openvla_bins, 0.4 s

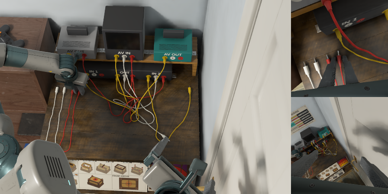R 91 150 922, 23 -19 95, 73 68 -4, 128. L -294 -26 1843, 6 38 92, 97 21 -15, 20. Base. Camera 1527, -1 -56 -83

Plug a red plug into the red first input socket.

128 128 128 128 128 128 255 128 128 128 128 128 128 0 128 128 128
